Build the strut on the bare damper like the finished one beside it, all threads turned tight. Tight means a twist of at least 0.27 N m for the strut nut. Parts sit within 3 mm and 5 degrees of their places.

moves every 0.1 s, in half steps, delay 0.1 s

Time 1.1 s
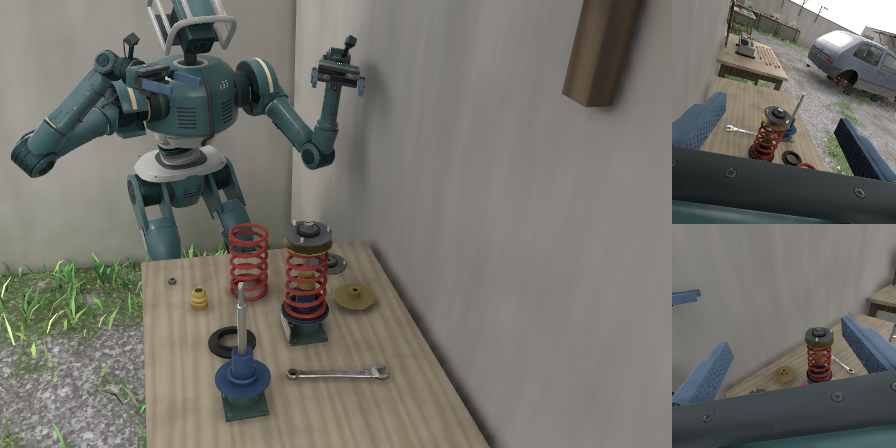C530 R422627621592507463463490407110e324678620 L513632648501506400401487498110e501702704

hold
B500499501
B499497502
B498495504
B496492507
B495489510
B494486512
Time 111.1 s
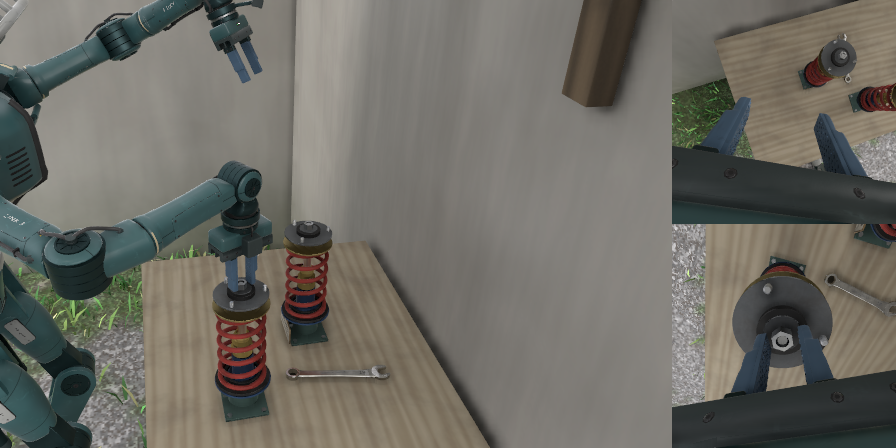C530 R469684501500600500573500568029e417639446 L462615610545588488474500403065e378607640

R500500500499396498500
R500500500499402498500
R500500500500438500500
R500500500
hold
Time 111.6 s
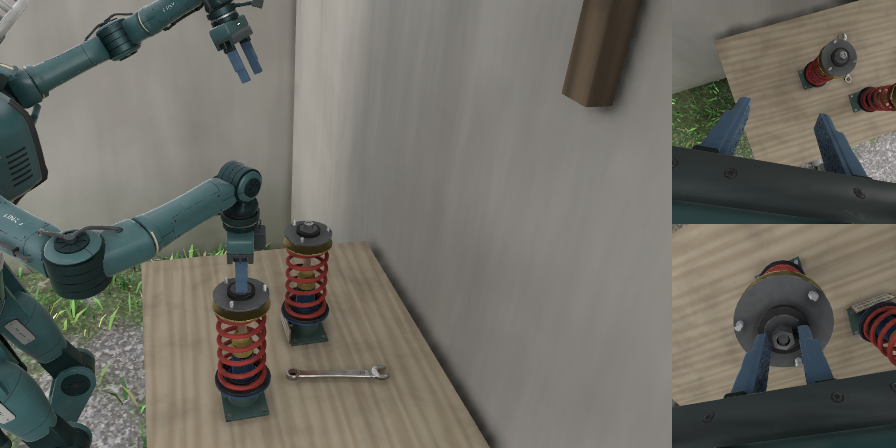C530 R469683501500600500486499599029e417639446 L462615610545588488474500403065e378607640

hold
R500500500500500500471
hold
hold
hold
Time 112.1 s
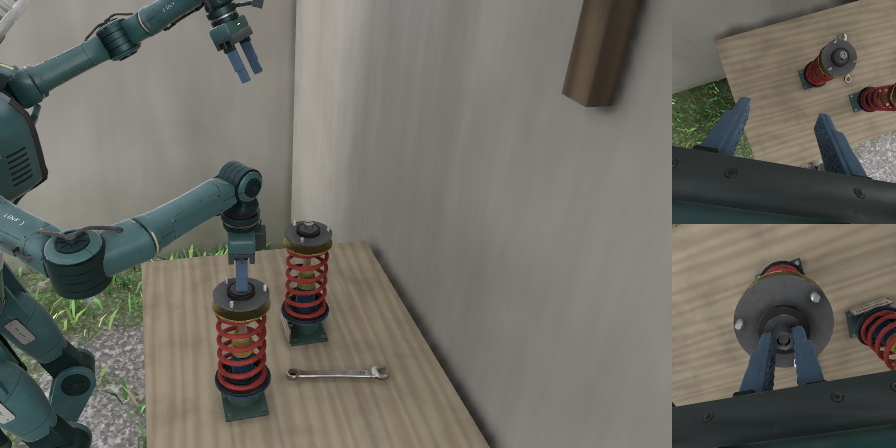C530 R469683501499600500484499599019e417639446 L462615610545588488474500403065e378607640

hold
hold
R500500500500524500500
R500500500500568500500
R500500500500596500500
R500500500501604502500
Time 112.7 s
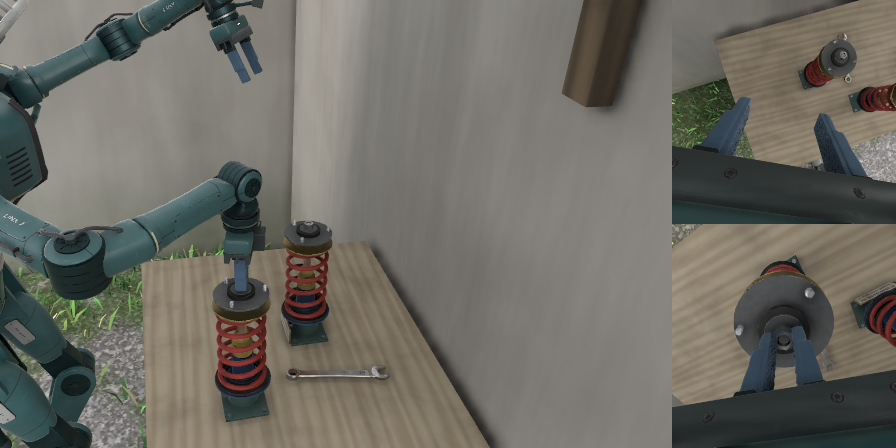C530 R469683501500600500509500600018e417639446 L462615610545588488474500403065e378607640

R501500502501604502500
R501500502501604502500
R501500502500606500500
R501500502500606500500
R501500504500604500500
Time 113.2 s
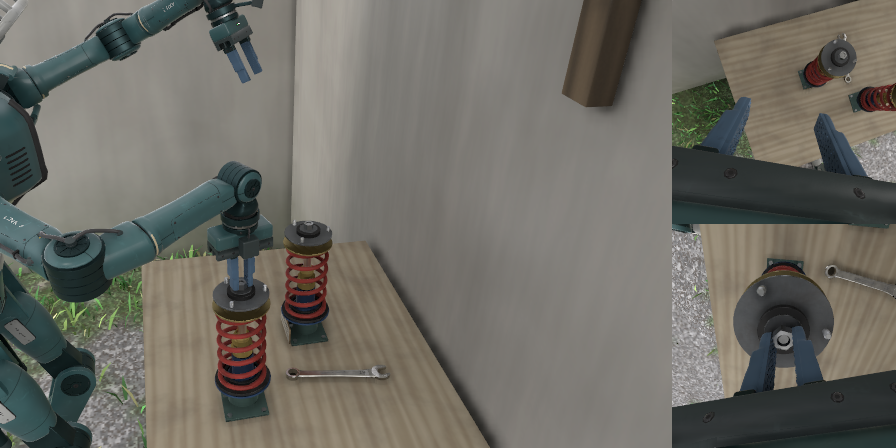C530 R469684501499600500589500546018e417640446 L462615610545588488474500403065e378607640

R503500503500604500500e500496500
R503500503501606502500
R503500503500606500500
R503500503500604500500
R505500503502606499500
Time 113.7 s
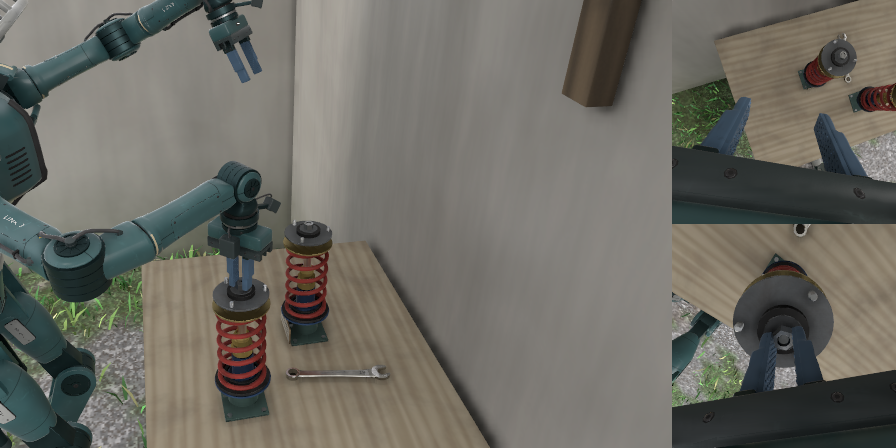C530 R468684501499600500587501450018e417640446 L462615610546588488474500403065e378607640

R505500503502606499500
R505500503502606499500
R507500502500604500500
R506498500500604500500
R506498500500606500500
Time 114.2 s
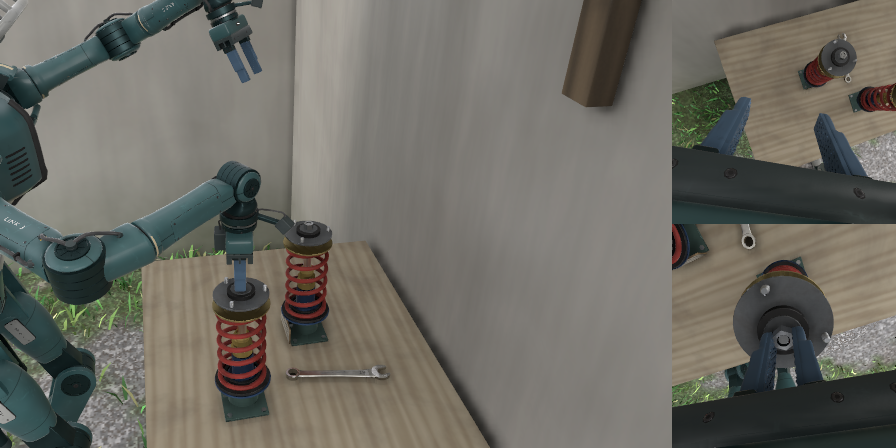C530 R468684501499600500505500400018e417642447 L462615610546588488474500403065e378607640

R506498500499606498500
R506498500499606498500
R506498498499606498500
R506498498499606498500
R506498498500606500500e499494498
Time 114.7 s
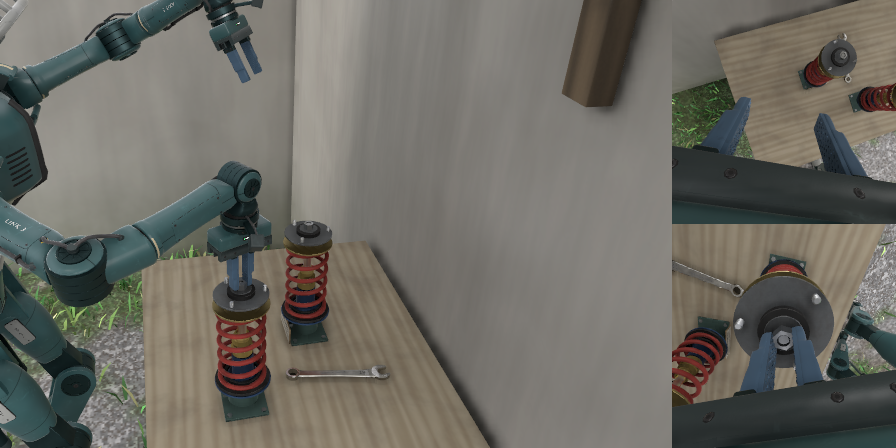C530 R468684501499600501418499443018e417643447 L462615611545588488474500403065e378607640

R506498498500606500500
R503498497498606501500
R503498497498582501500
R503498497500540500500
hold
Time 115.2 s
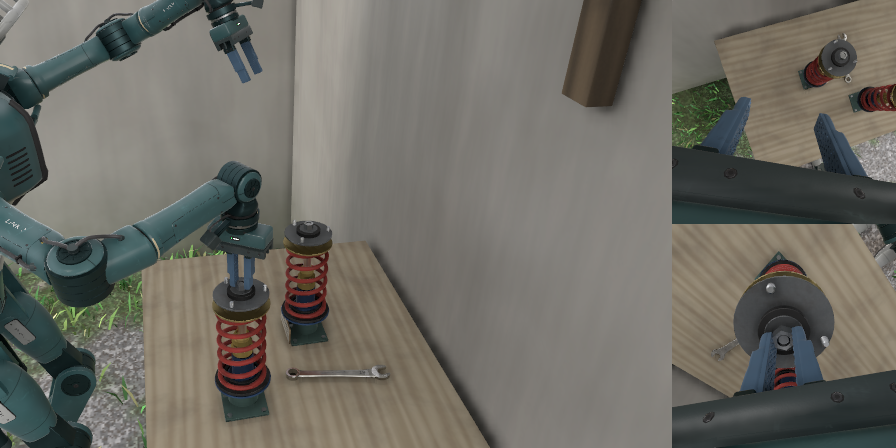C530 R469684501499600501404499527018e417643447 L462615611545588488474500403065e378607640

hold
R501498497500500500511
hold
R502498499500498500500
hold
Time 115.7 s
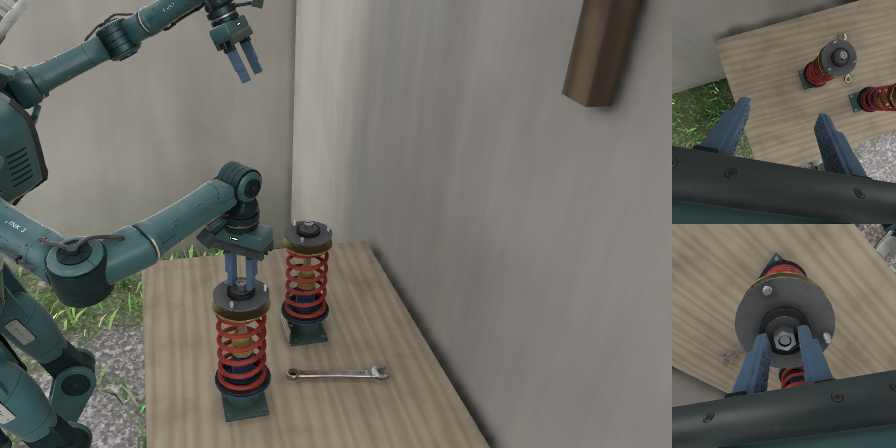C530 R469684501499600501407499537029e417643447 L462615610545588488474500403065e378607640

R500500500500492500500
R500502500500456500500
R500502500499416498500
R500500500499398498500
R500498500500394500500
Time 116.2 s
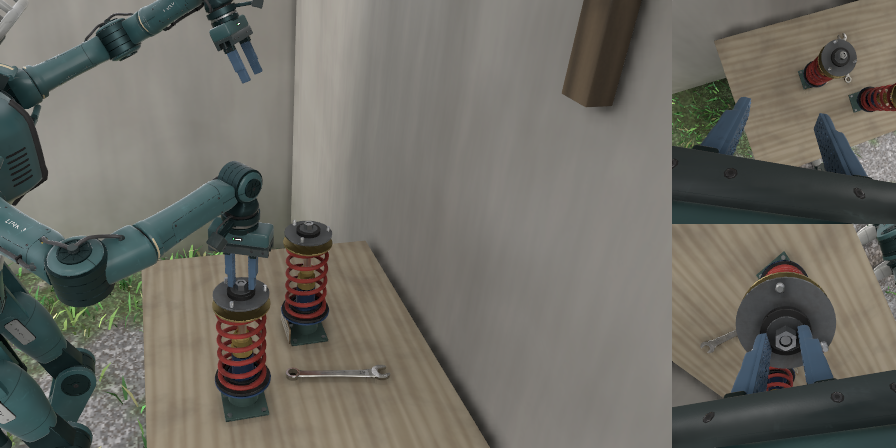C530 R469684501500600501400500504029e417643447 L462615610545588488474500403065e378607640

R500500500500394500500
R500500500499396498500
R500500500499396498500
R500500500500394500500
R500500500500394500500
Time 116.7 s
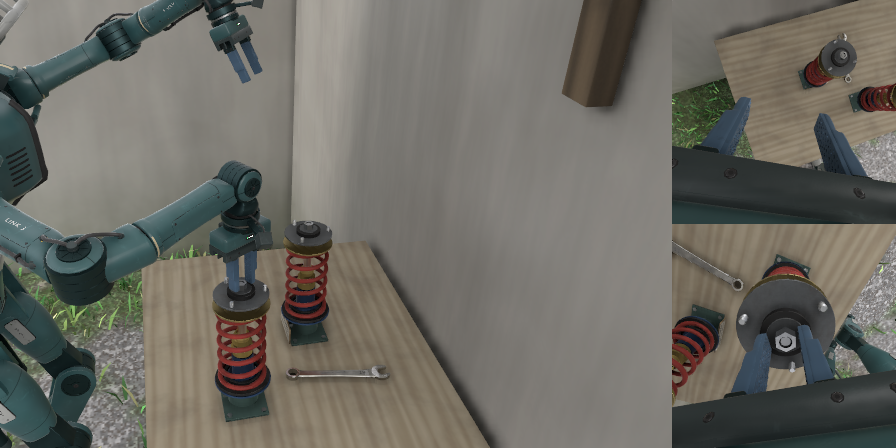C530 R469683501500600500443500418029e417642447 L462615610545588488474500403065e378607640

R500500500500396500500
R500500500500394500500
R500500500501394497500
R500500500501396497500
R500500500500396500500
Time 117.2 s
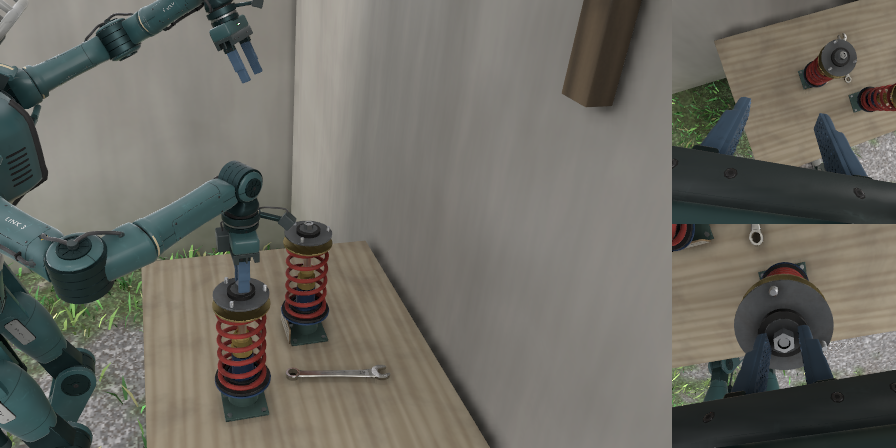C530 R469684501500600501540501408029e417641447 L462615611545588488474500403065e378607640

R500500500500394500500
R500500500499394498500
R500500500499396498500
R500500500500394500500
R500500500500394500500
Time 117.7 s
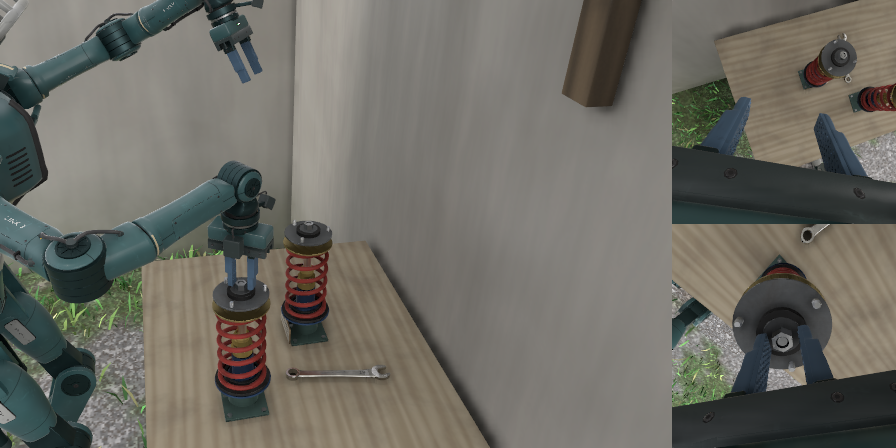C530 R469684501500600500597500474029e417641447 L462615610545588488474500403065e378607640

R500500500499394498500
R500500500499396498500e499492498
R500500500500396500500
R500500500500396500500
R500500500500394500500
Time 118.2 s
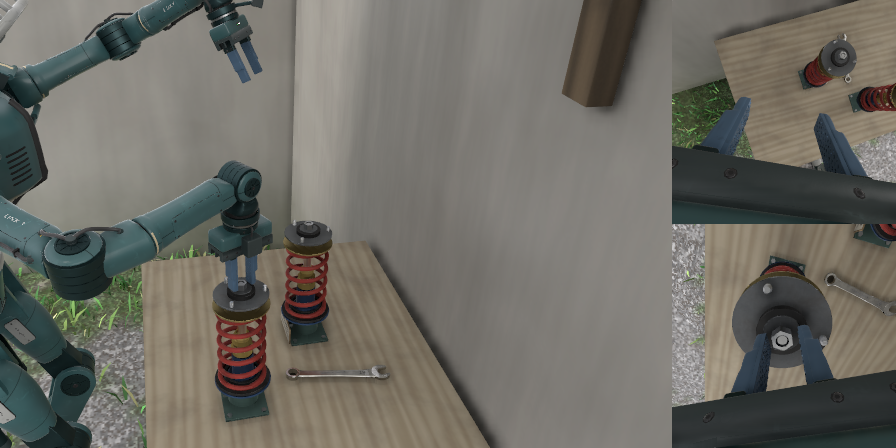C530 R469684501500600500566500575029e417639446 L462615610546588488474500403065e378607640

R500500500500394500500
R500500500500402500500
R500500500500440500500
R500500500500480500500
hold
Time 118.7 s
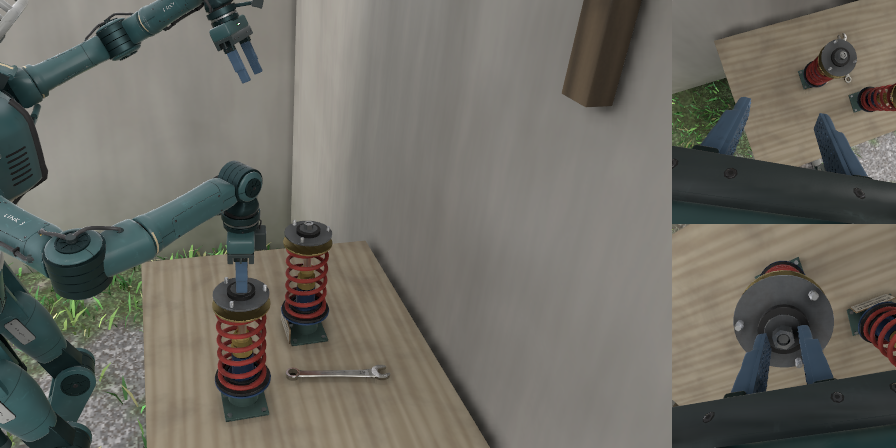C530 R469684501499600500486500599029e417639447 L462615610545588488474500403065e378607641

hold
R500500500500500500471
hold
hold
hold
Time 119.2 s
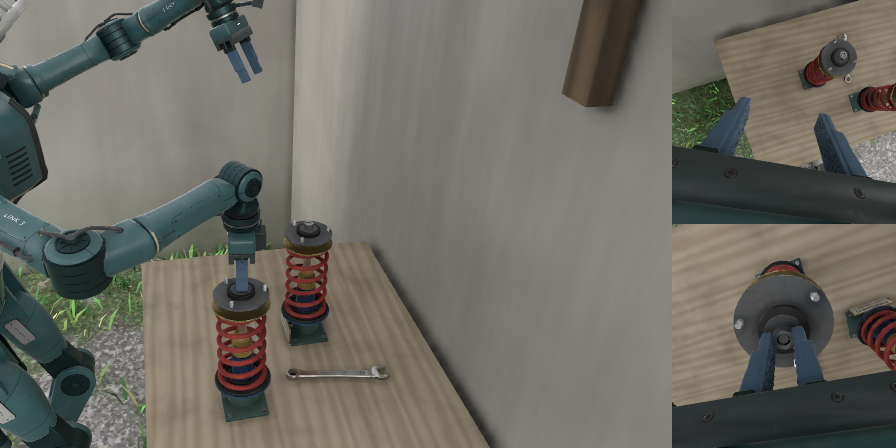C530 R469684501499600500484500599019e417639447 L462615610545588488474500403065e378607641

hold
hold
R500500500500524500500
R500500500500566500500
R500500500500594500500
R500500500500600500500
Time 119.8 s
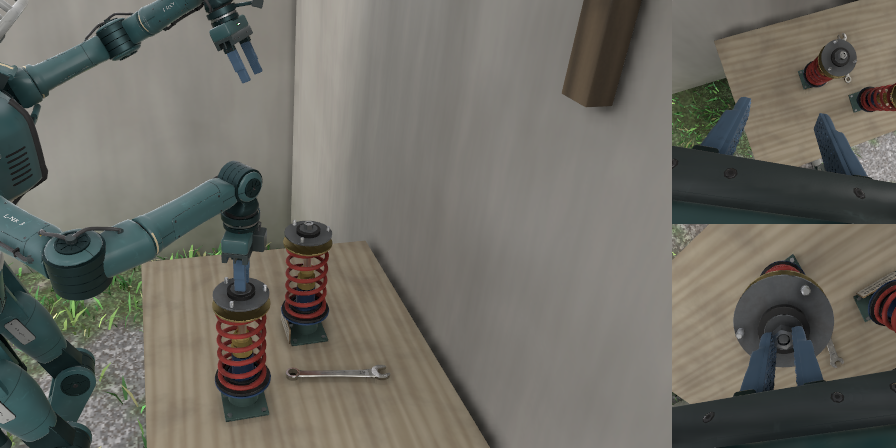C530 R469684501499600500508500600018e417639446 L462615610545588488474500403065e378607641

R501500502501602502500
R501500502501604502500
R501500502500604500500e499494498
R501500502500602500500
R501500504500602500500
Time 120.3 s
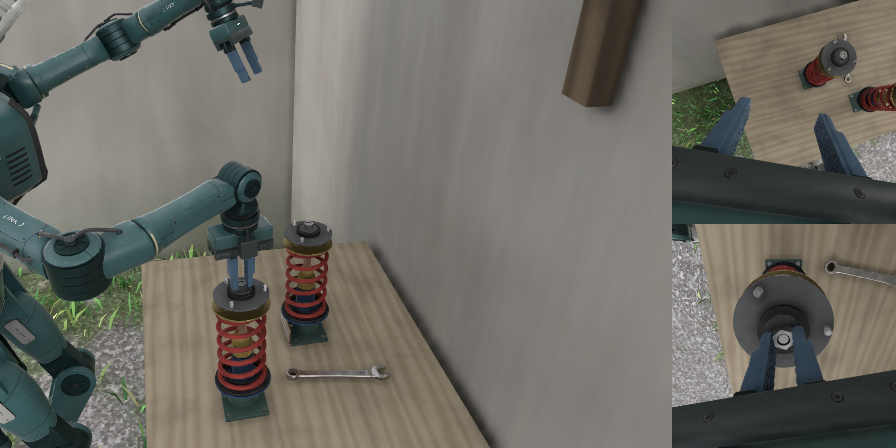C530 R469684501499600500592500540018e417639446 L462615610545588488474500403065e378607640

R501500504500604500500
R503500503500604500500
R503500503500602500500
R503500503502602499500
R505500503502602499500
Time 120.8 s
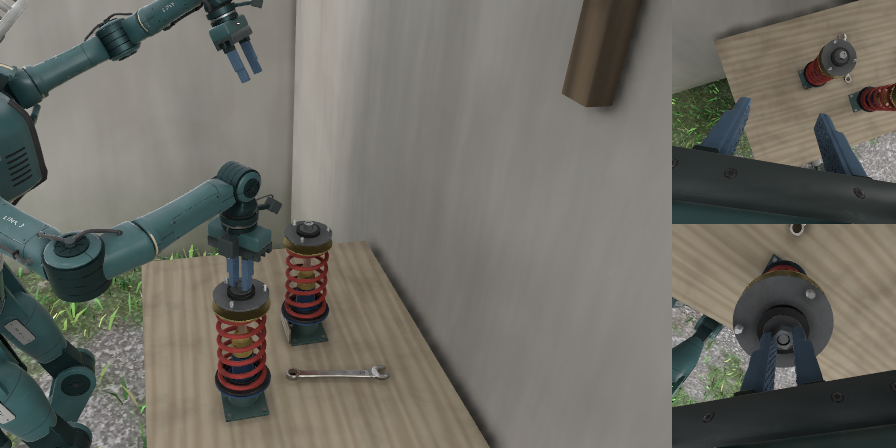C530 R468684501499600500589500454018e417640446 L462615610546588488474500403065e378607640

R505500503502604499500
R505498503502604499500
R507498502500604500500
R507498502500604500500
R506498500502604499500
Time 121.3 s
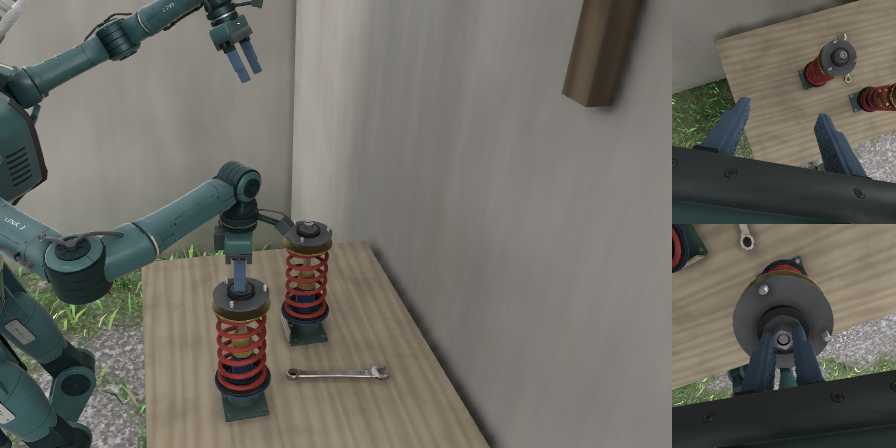C530 R468684501499600500501500400018e417641447 L462615610546588488474500403065e378607640

R506498500499604498500
R506498500499602498500
R506498498499602498500
R506498498500604500500
R506498498500604500500e500498500
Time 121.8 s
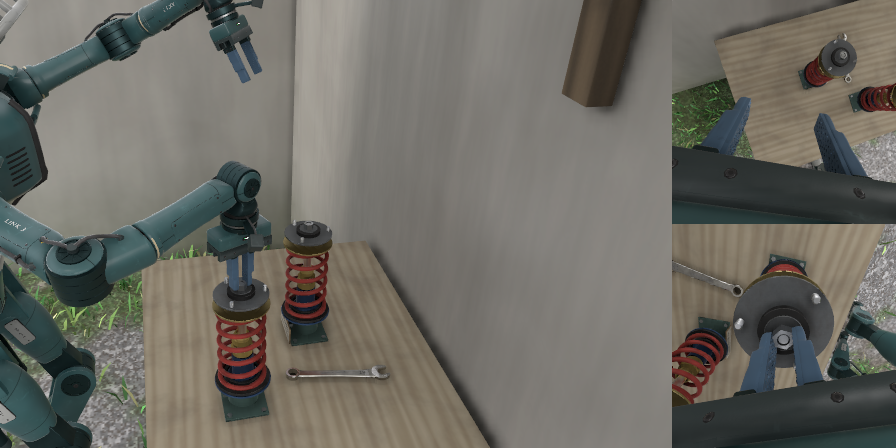C530 R468684501499600501418500443018e417643447 L462615611545588488474500403065e378607640

R506498498500602500500
R505498496498604501500
R503498497498582501500
R503498497499540498500
hold
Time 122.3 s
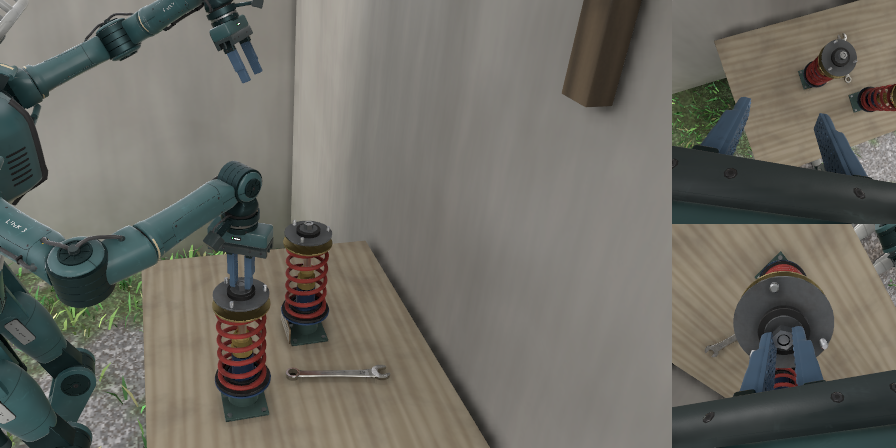C530 R469684501499600500403499523018e417643447 L462615611545588488474500403065e378607640

R503498497500506500500
hold
hold
R503496497500504500540
R503496497500504500540
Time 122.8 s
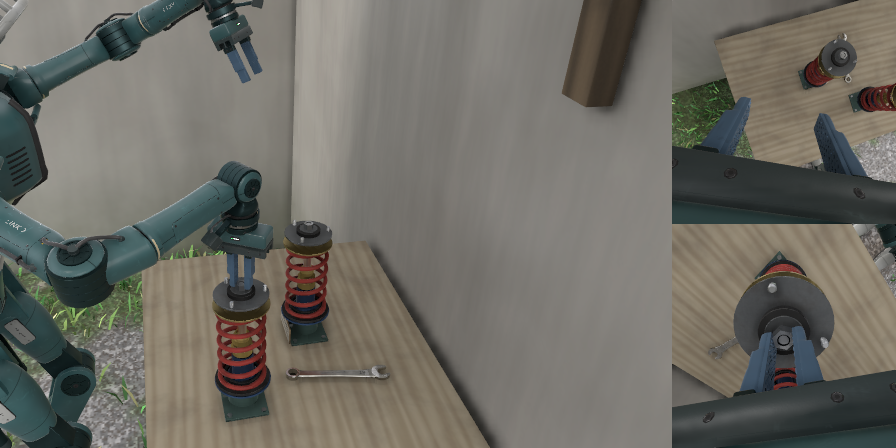C530 R469684501499600501403499524019e417643447 L462615611545588488474500403065e378607640

R500496500500502500540
R499494503500500500540
R498480501500500500540
R497464499499500498540
R489450497499498496540
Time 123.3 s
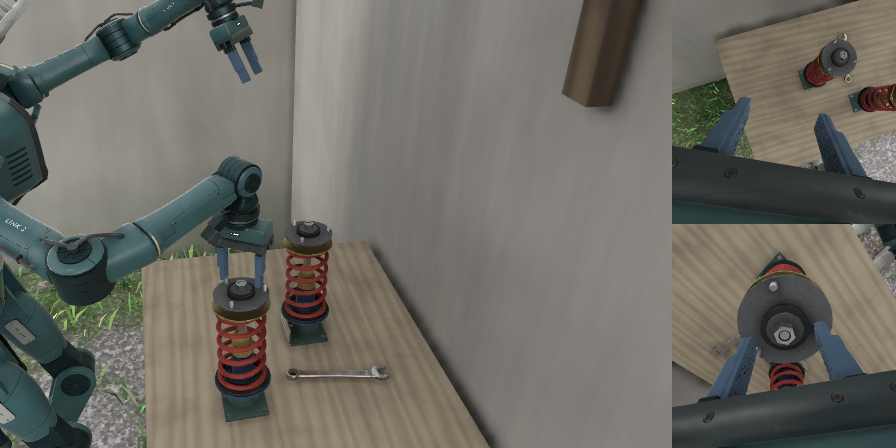C530 R469680501499600501403499525064e417642447 L462615610545588488474500403065e378607640

R476446497499492496540
R467454495499482490533
R463468495497476484500
R456476495497472482500
R450478494497472482500
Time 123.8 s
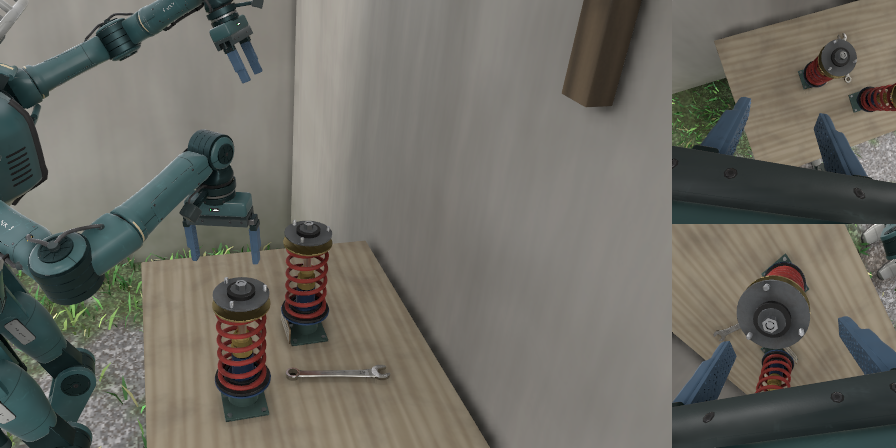C530 R461668500510600500401510511109e414638442 L462615610545588488474500403065e378607640

R448480495499472482500
R448482495499472482500
R448482493497472482500
R452482494497474484500
R461484497498478486500
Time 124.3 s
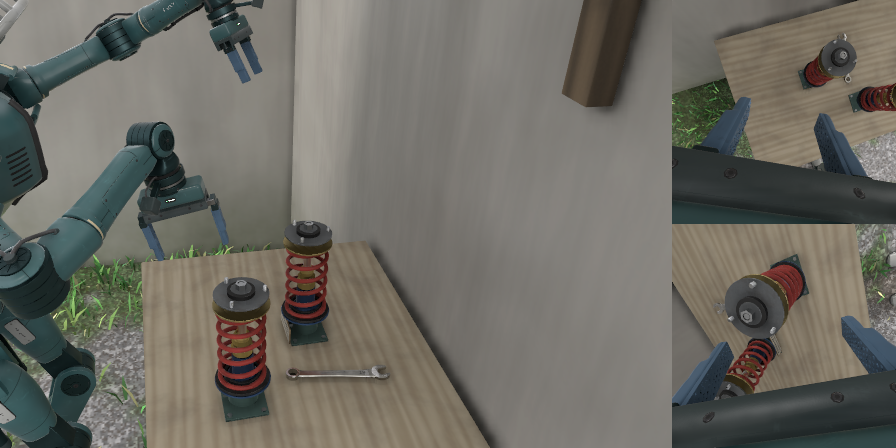C530 R447663498528596502405528484110e406637432 L462615610545588488474500403065e378607640

R472490498499484490500
R487494498
R496498499500498500500
hold
hold
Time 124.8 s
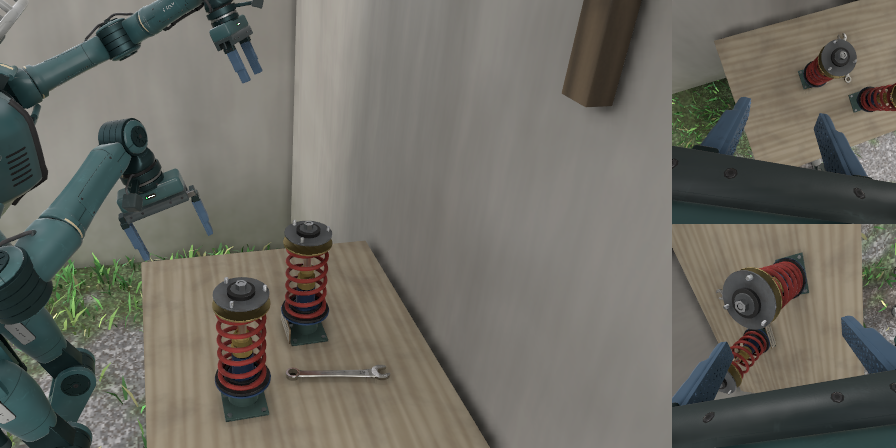C530 R442661497534594505409534475110e401636427 L462615610545588488474500403065e378607640

hold
hold
hold
hold
hold
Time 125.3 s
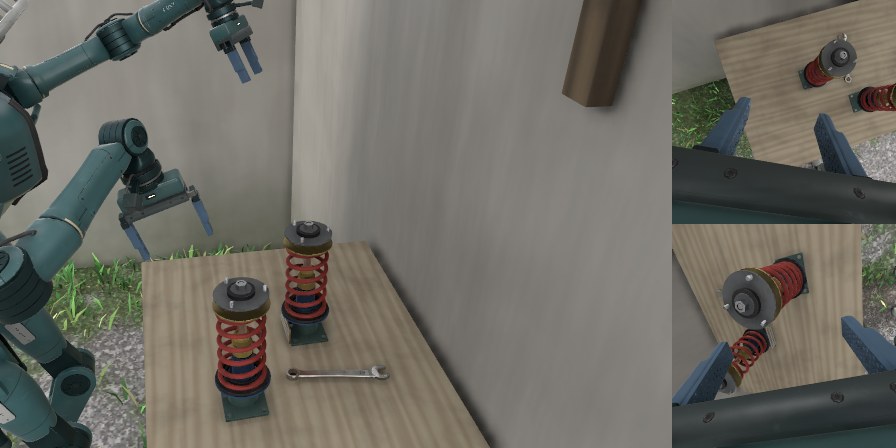C530 R442661497534594505409534475110e401636427 L462615610545588488474500403065e378607640

done
